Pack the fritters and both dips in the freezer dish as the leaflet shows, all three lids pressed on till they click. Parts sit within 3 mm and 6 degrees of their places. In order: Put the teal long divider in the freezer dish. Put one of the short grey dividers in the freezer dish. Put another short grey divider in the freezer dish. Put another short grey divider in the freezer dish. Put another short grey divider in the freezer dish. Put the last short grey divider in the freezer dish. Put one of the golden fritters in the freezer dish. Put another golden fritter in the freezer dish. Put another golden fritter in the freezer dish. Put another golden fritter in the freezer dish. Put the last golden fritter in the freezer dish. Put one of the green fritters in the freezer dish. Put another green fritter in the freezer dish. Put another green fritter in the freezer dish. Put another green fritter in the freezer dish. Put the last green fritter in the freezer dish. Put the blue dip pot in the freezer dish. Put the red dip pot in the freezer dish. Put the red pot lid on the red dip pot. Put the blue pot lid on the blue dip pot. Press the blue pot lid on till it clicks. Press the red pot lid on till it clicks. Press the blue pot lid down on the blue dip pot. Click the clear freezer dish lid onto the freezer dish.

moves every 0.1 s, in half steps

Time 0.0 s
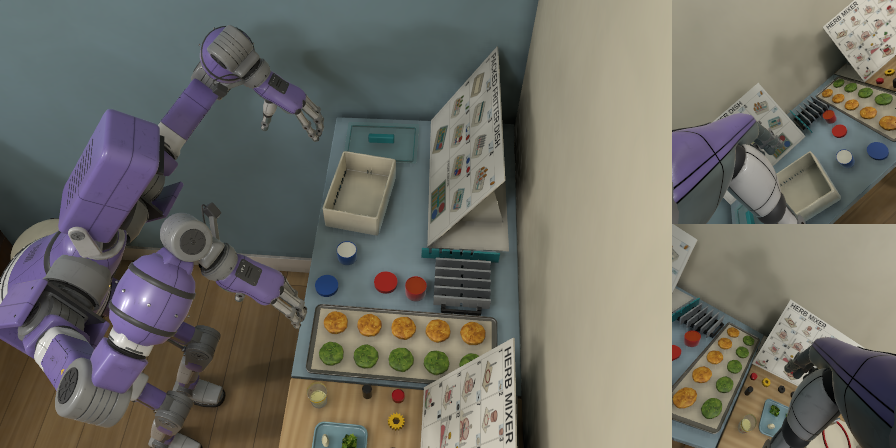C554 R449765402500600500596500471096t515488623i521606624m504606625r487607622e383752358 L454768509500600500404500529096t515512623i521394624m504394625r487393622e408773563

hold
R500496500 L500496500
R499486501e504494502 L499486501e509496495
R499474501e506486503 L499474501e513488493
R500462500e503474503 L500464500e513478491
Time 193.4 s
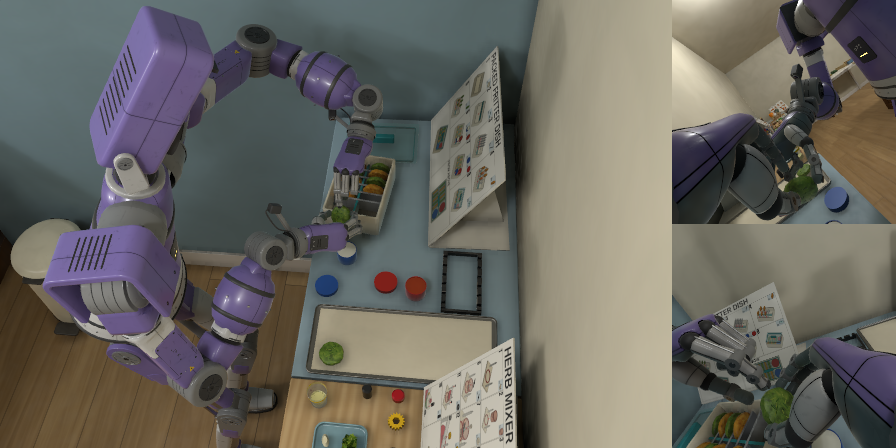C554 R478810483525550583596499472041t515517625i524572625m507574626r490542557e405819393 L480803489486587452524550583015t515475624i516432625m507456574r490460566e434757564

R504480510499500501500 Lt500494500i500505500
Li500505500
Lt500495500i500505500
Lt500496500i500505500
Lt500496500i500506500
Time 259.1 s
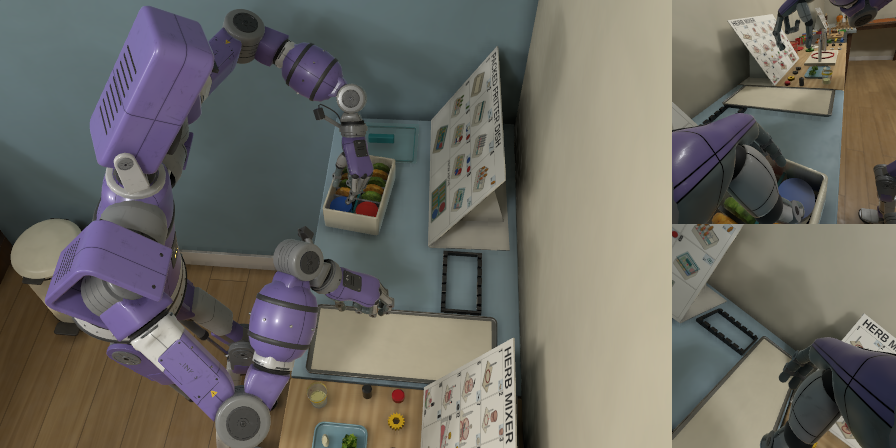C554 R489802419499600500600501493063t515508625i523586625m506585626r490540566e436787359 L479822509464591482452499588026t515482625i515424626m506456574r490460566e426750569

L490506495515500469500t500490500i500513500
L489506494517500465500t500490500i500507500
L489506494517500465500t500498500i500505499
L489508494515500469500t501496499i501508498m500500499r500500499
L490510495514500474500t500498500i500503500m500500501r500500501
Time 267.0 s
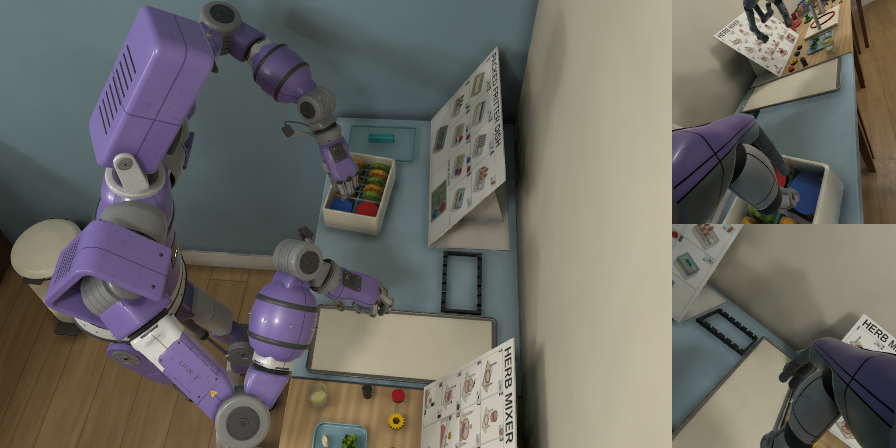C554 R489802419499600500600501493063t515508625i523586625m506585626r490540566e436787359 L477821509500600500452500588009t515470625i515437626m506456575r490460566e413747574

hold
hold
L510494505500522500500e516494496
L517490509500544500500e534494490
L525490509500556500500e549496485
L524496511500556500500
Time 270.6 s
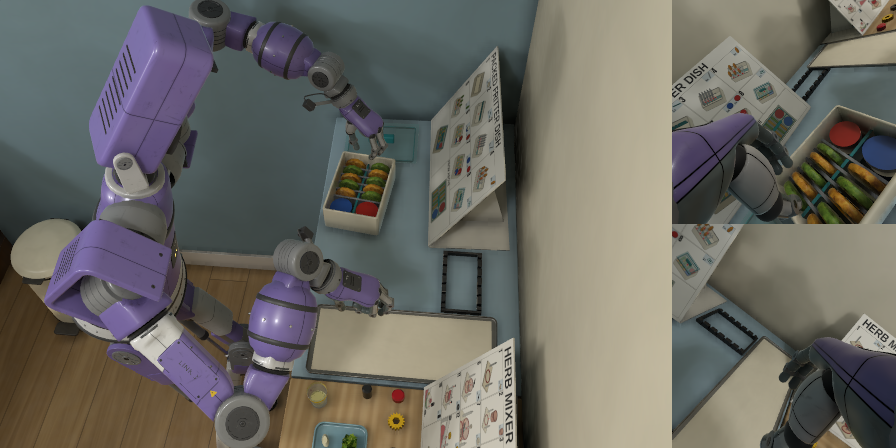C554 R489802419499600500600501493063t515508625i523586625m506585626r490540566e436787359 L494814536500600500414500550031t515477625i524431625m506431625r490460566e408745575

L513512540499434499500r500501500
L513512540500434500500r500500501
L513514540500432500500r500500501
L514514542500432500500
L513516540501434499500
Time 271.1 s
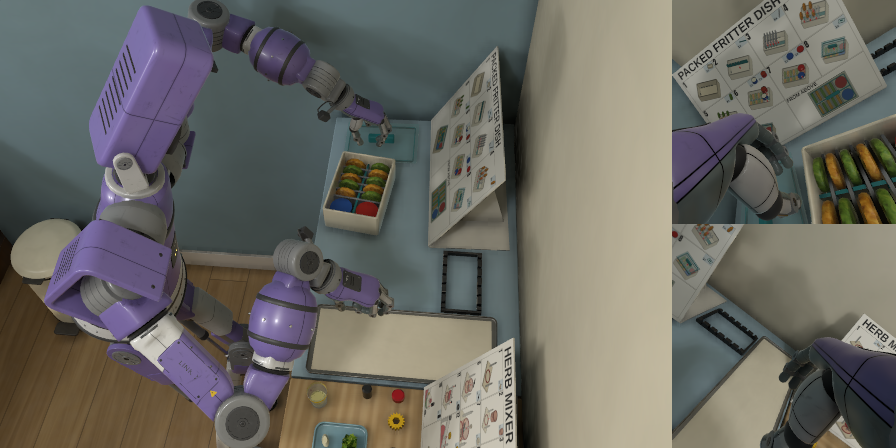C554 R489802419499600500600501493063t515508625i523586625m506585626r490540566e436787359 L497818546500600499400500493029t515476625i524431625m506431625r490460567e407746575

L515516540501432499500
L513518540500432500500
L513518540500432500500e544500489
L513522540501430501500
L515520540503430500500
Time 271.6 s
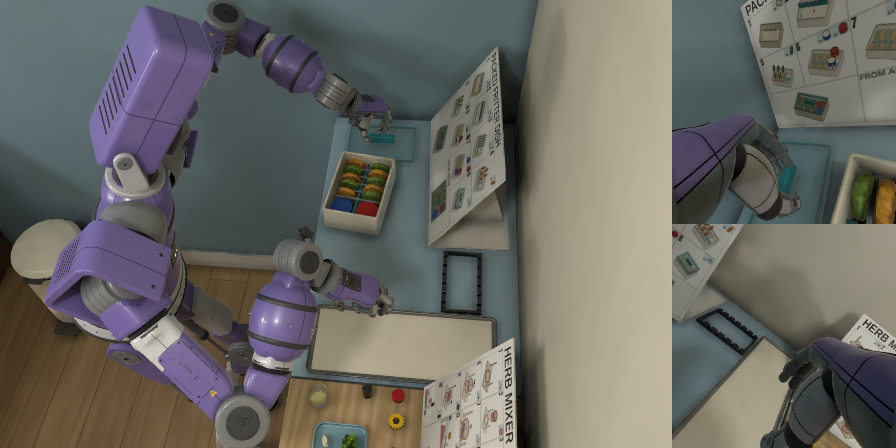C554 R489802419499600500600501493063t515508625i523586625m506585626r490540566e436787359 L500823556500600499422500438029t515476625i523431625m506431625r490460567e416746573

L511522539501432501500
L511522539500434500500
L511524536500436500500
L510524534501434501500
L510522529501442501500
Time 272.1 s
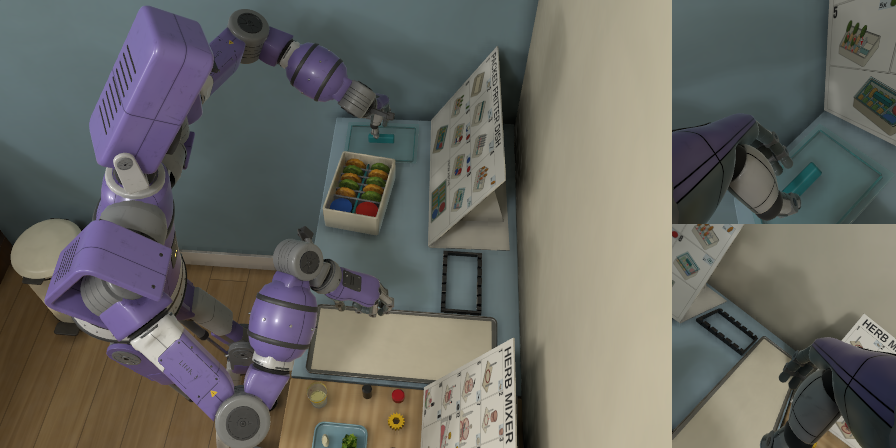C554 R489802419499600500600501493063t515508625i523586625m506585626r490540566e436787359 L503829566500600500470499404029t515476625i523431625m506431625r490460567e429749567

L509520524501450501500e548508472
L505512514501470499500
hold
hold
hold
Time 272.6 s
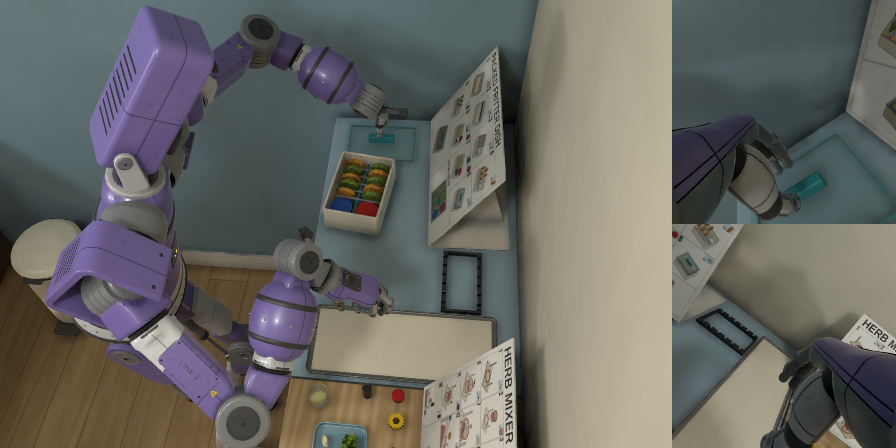C554 R489802419499600500600501493063t515508625i523586625m506585626r490540566e436787359 L504831569500600500488500401029t515476625i523431625m506431625r490460567e435751564

L503524500500502503500
L503546500500504503500
L503552500
L501542501
L500526500
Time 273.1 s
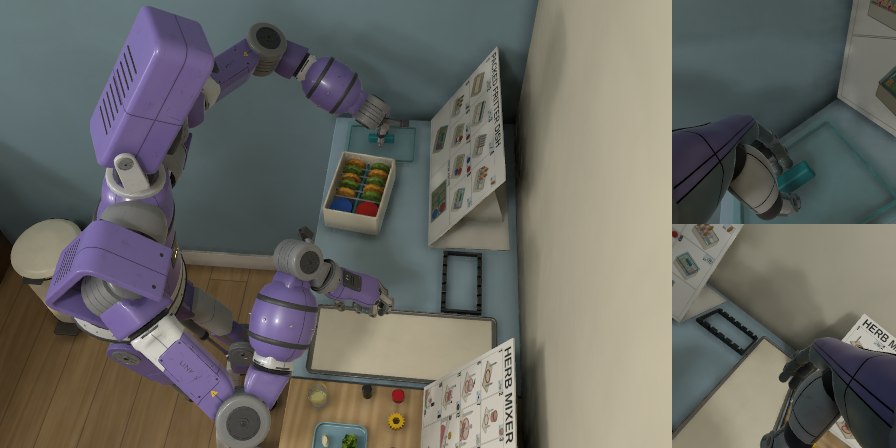C554 R489802419499600500600501493063t515508625i523586625m506585626r490540566e436787359 L505841569499600500486500401029t515476625i523431625m506431625r490460567e438755561

Lt500497500i500503500m500502500
Lt500494500i500505500m500505500
L500500500i500505500
Lt500495500i500505500m500505500
Lt500495500i500505500m500505500
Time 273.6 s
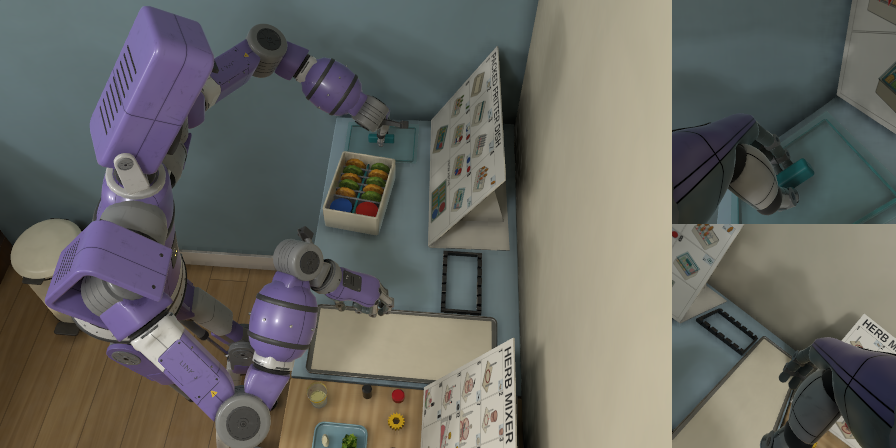C554 R489802419499600500600501493063t515508625i523586625m506585626r490540566e436787359 L505841569499600500486500401016t515469625i524438626m506437625r490460567e438755561

Lt500495500i500505500m500505500
Lt500499500i500506500m500505500
Lt500496499i500502499m500501499r500500499
Lt501492497i499503498m500502498r500500498
Lt501488496i499504498m500503498r500500497
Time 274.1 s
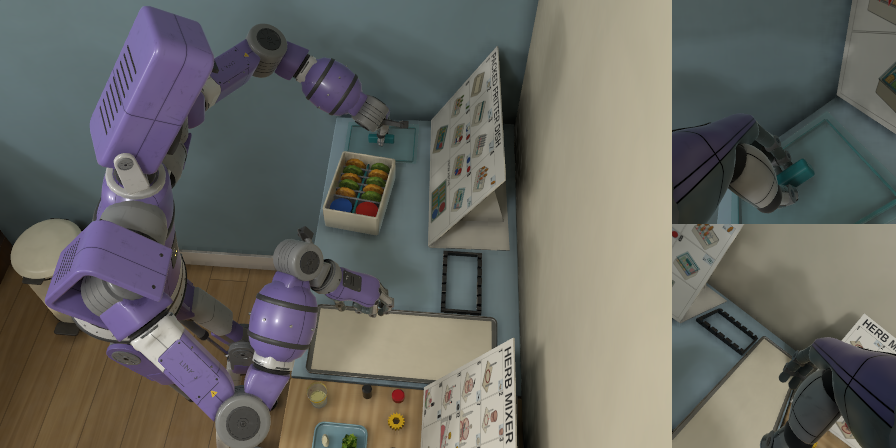C554 R489802419499600500600501493063t515508625i523586625m506585626r490540566e436787359 L505841569499600500486500401012t515467624i524440625m506439625r490460565e438755561

Lr500500497
Li499506498m499505498r500500497
Lr500500497
Lr500500497
hold
Lr500499497
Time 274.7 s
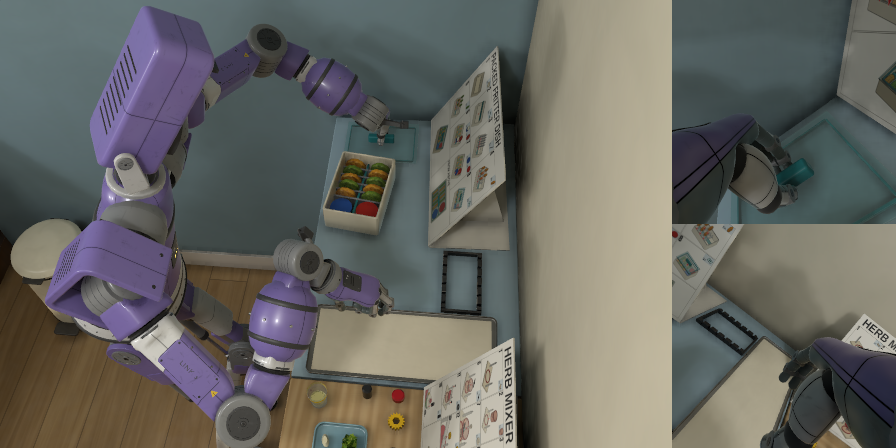C554 R489802419499600500600501493063t515508625i523586625m506585626r490540566e436787359 L505841569499600500486500401012t515467624i524440625m506440625r490460560e438755561

L500496500
L500482500
L501462499500504500500r500499498
L507444493500516500500
L515430484500530500500
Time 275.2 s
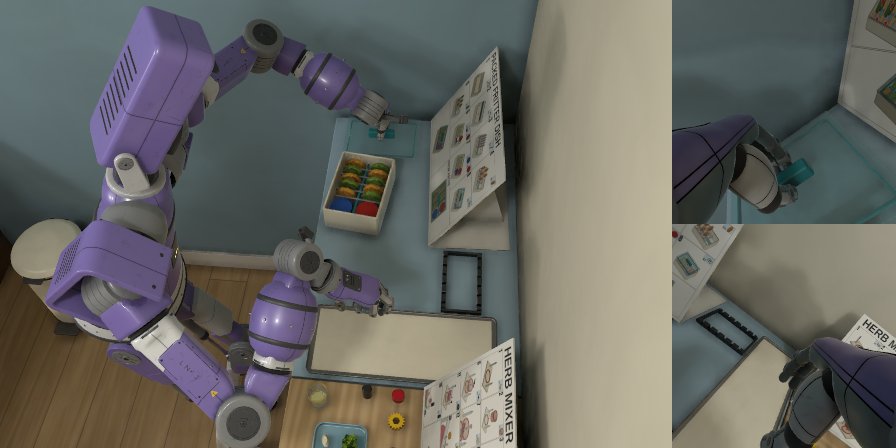C554 R489802419499600500600501493063t515508625i523586625m506585626r490540566e436787359 L505836569499600500484500401012t515467624i524440625m506440625r490458557e436753563

L521416470500546500500r500499499e471462521
L522410456500558500500e467462523
L518406443500566500500e461468522
L511414435500566500500e465476518
L504418425499566499500
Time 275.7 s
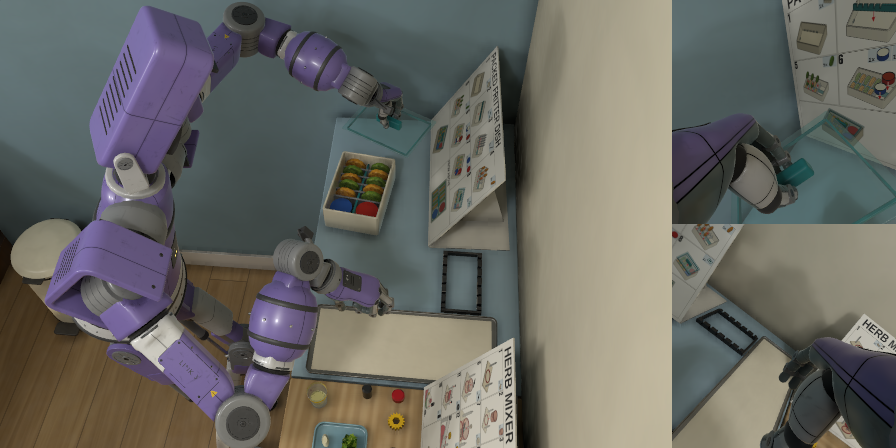C554 R489801419500600500600500493063t515508625i523586625m506585626r490540566e436787359 L510812556500600501437501422012t515467624i524440625m506440625r490457555e428744568

L495430415499568501500
L481444409499568501500
L470468405499566501500
L457498409497564500500
L447526416497564500500
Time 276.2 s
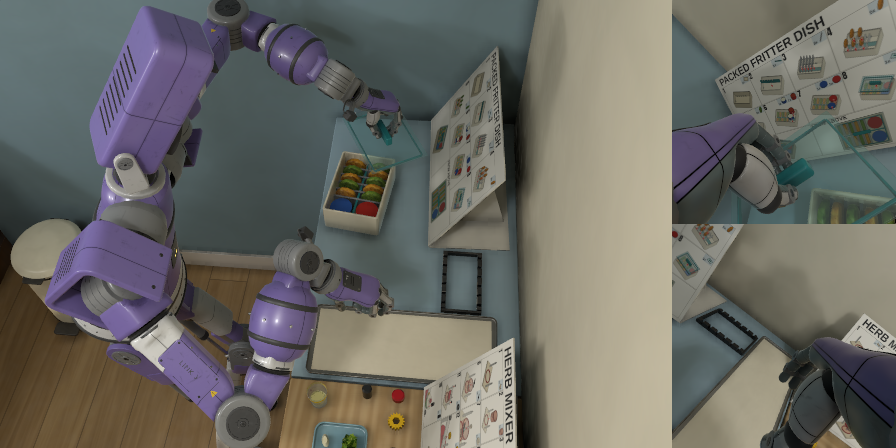C554 R489802419499600500600501493063t515508625i523586625m506585626r490540566e436787359 L504801533500600501404500472012t515467624i524440625m506440625r490457555e420743572

L439552431499564501500
L439568445499564501500
L445570464499556501500
L457560477497546500500
L474538489497528500500
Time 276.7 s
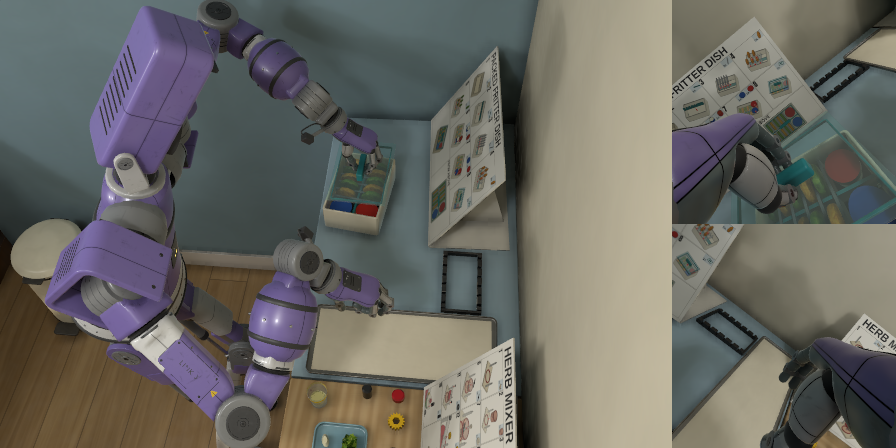C554 R489802419499600500600501493063t515508625i523586625m506585626r490540566e436787359 L490816520500600500403500524012t515467624i524440625m506440625r490457555e412746574

hold
hold
hold
L499512499
L499522499
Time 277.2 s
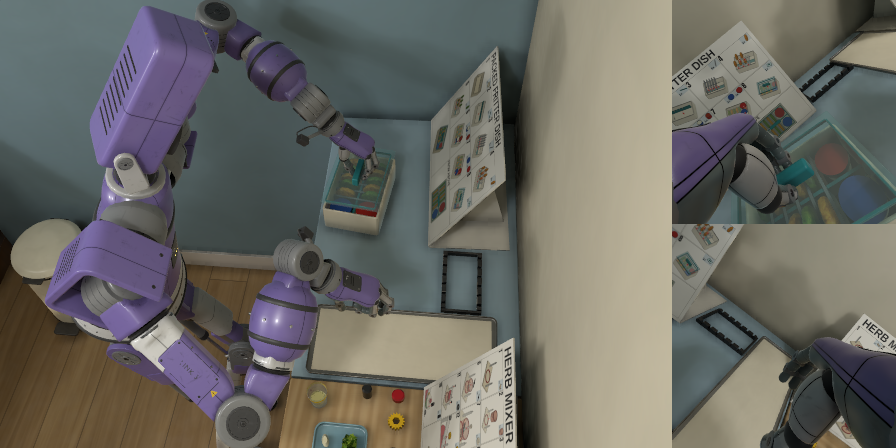C554 R489802419499600500600501493063t515508625i523586625m506585626r490540566e436787359 L489818520500600500404500528012t515467624i524440625m506440625r490457555e411746574

L499526499
L500522500500498500500
L500518500
L500514500
hold
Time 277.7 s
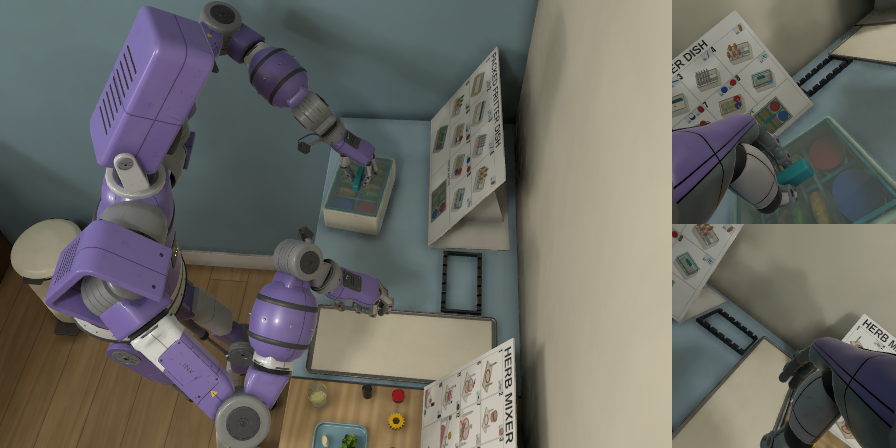C554 R489802419499600500600501493063t515508625i523586625m506585626r490540566e436787359 L489824520500600500404500527012t515467624i524440625m506440625r490457555e413748574

hold
hold
L499510499
L499518499
L499526499
L499532501
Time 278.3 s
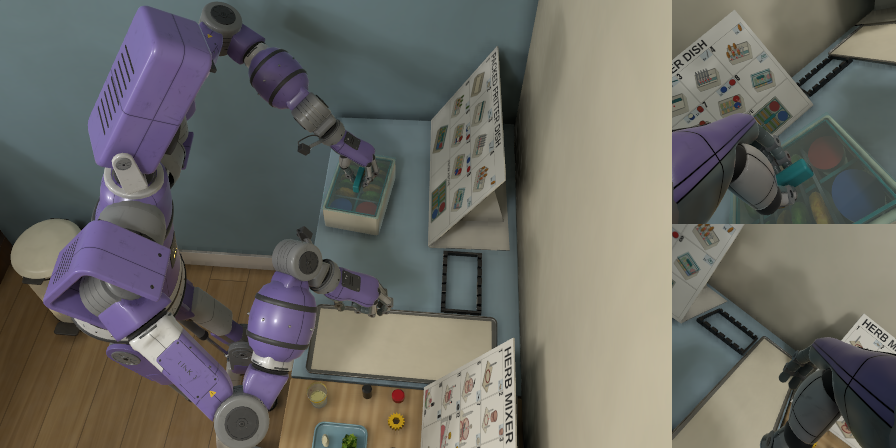C554 R488802419500600500600501493063t515508625i523586625m506585626r490540566e436787359 L489824520501600500404501527012t514467624i523440625m506440625r490457555e414748573

L499532501
hold
L499522501
L496512501
L496502501
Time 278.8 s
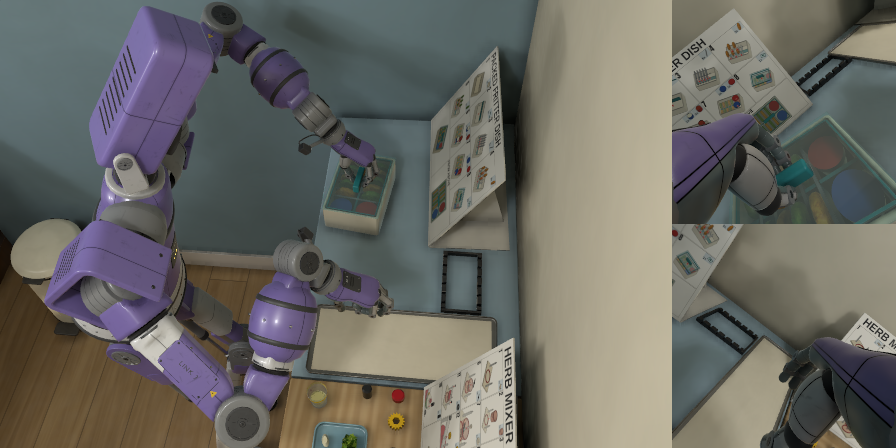C554 R489802419499600500600501493063t515508625i523586625m506585626r490540566e436788359 L489824520500600500404500527012t514467624i523440625m506440625r490457555e414748573

L497494500
L497492500
hold
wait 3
L499496499t500496499i500503499m500503499
Lt500501500i500501500m500501500
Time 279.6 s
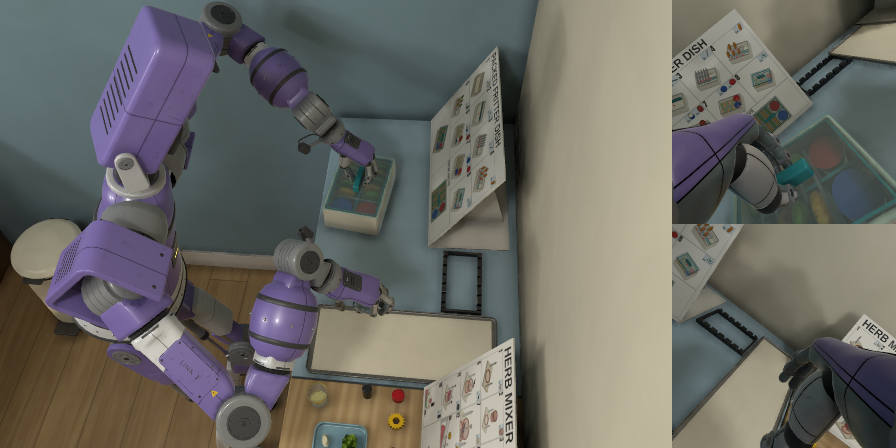C554 R489801419499600500600501493063t515508625i523586625m506585626r490540566e436787359 L489824520500600500404500527012t515466624i524439625m506439625r490457555e413748574

Li500499500m500499500
Lt500501500i500498500m500498500
Lt500502500i500498500m500498500
Lt500503500i500497500m500497500
Lt500507500i500493500m500494500r500501504
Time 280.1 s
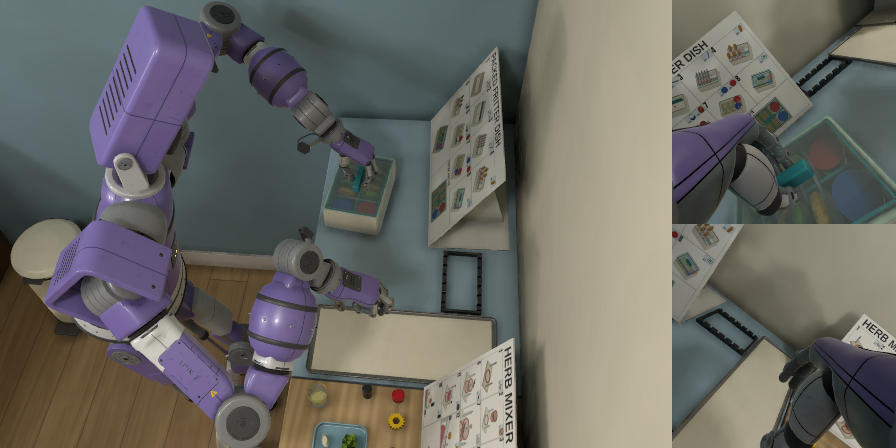C554 R489802419499600500600501493063t515508625i523586625m506585626r490540566e436787359 L489823520500600500404500527018t514469624i524436626m506436626r490457555e413748574

Lt501507500r500501505
Lr500501505
Lm500498500r500501505
Lr500501505
Lr500501504
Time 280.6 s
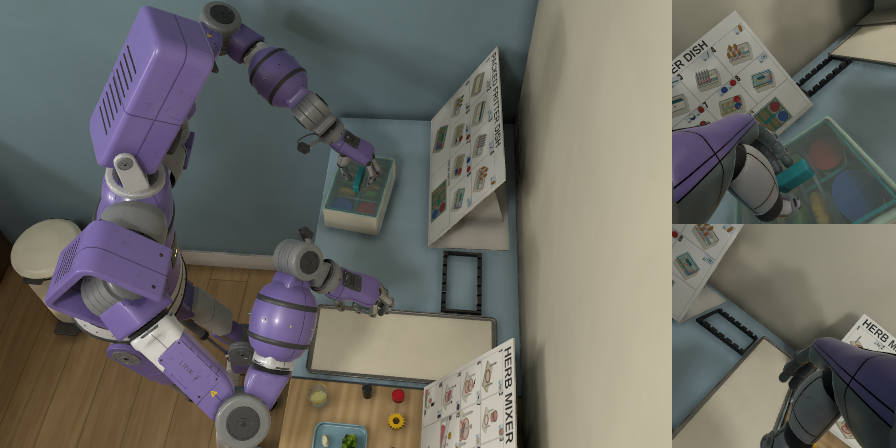C554 R489802419499600500600501493063t515508625i523586625m506585626r490540566e436787359 L489823520500600500404500527031t515476624i524430626m506430626r490459563e413748574

hold
hold
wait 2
L500490500
L500470500
L507450502500502500500
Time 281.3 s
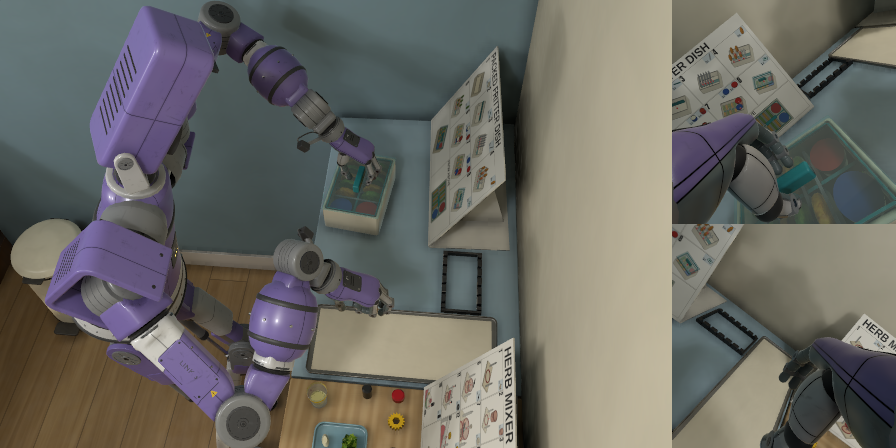C554 R489802419499600500600501493063t515508625i523586625m506585626r490540566e436787359 L489821520500600500404500527031t515476624i524430626m506430626r490460566e412747574

L517440506500508500500
L532430511500514500500
L547424519501520501500e517478498
L559420522501524501500e529478493
L566416524500526500500e539478489
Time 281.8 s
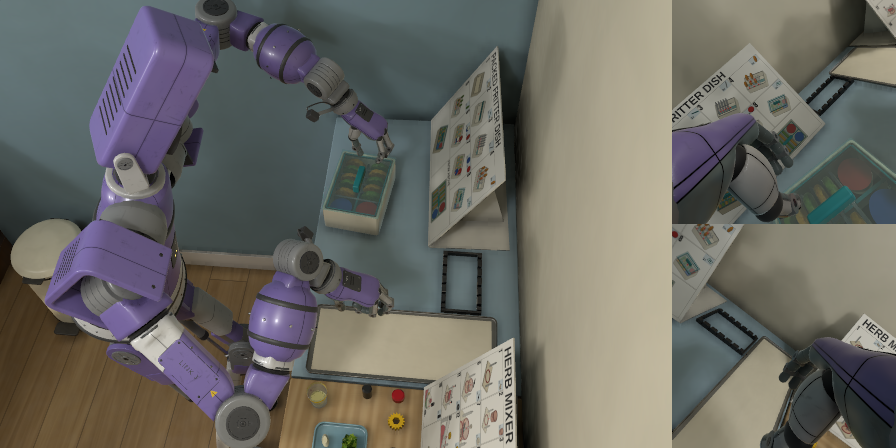C554 R489802419499600500600501493063t515508625i523586625m506585626r490540566e436787359 L498802523500600500408500540031t515476624i524430626m506430626r490460566e414743573

L560424524500526500500
L560424524500524500500
L546442517500518500500
L522472507
hold
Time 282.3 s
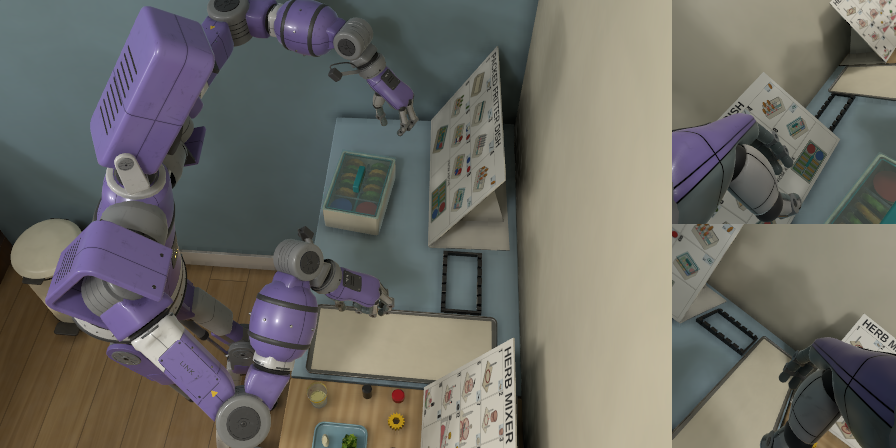C554 R489802419499600500600501493063t515508625i523586625m506585626r490540566e436787359 L510787528500600500417500555031t515476624i524430626m506430626r490460566e423739570

L500500500500500500500
hold
L500502500
hold
hold
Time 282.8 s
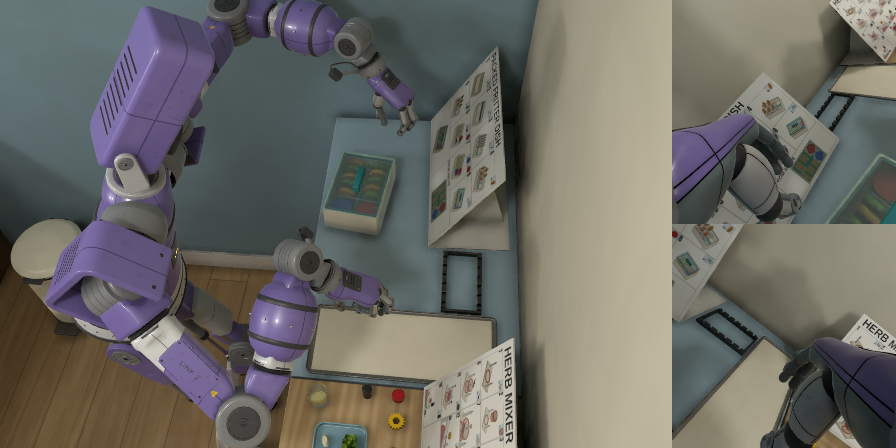C554 R489802419499600500600501493063t515508625i523586625m506585626r490540566e436787359 L511787528500600500417500555031t515476624i524430626m506430626r490460566e423739570

hold
hold
hold
hold
hold
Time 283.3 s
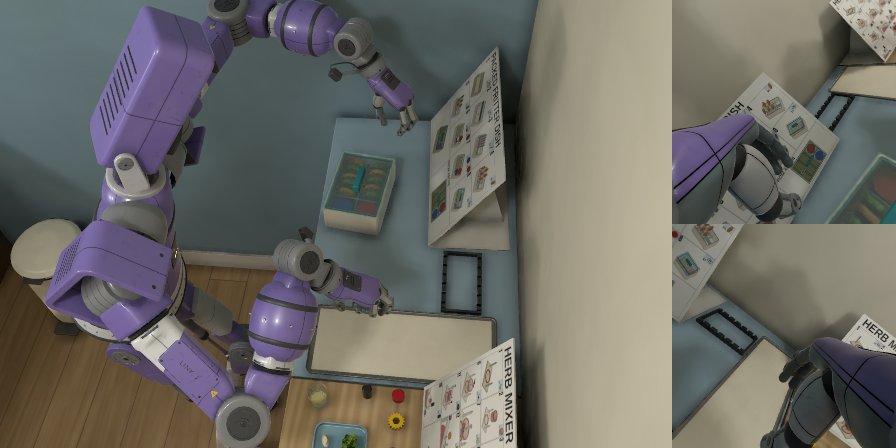C554 R489802419499600500600501493063t515508625i523586625m506585626r490540566e436787359 L510787528500600500417500555031t515476624i524430626m506430626r490460566e423739570

hold
hold
hold
hold
hold
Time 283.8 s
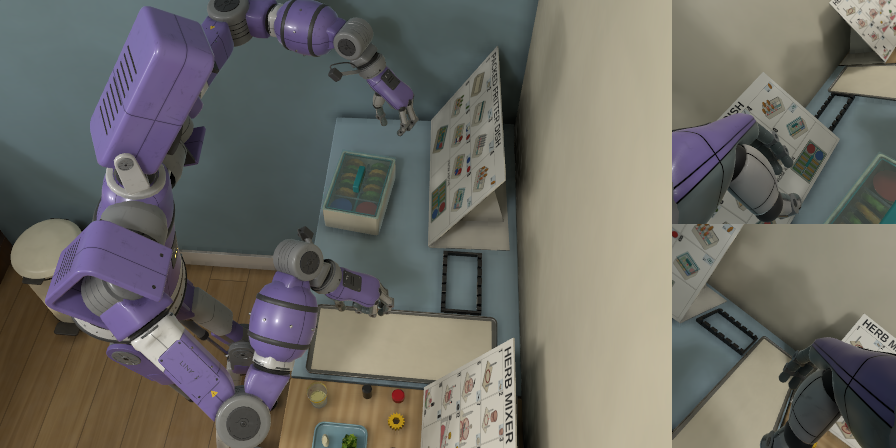C554 R489802419499600500600501493063t515508625i523586625m506585626r490540566e436787359 L510787528500600500417500555031t515476624i524430626m506430626r490460566e423739570

done
